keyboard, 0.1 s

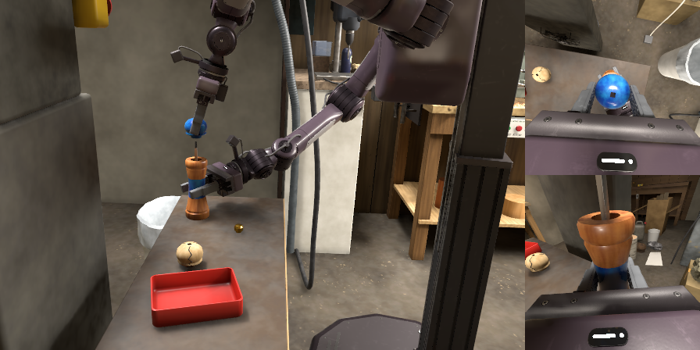R -168 402 1048, -81 17 -56, -57 0 82, 40. L -151 243 1059, -29 96 -1, -5 0 100, 53. Base. Camera 1195, 1 32 95, 100 -3 0

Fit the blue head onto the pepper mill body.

R> x10 L> a1 f1 x10
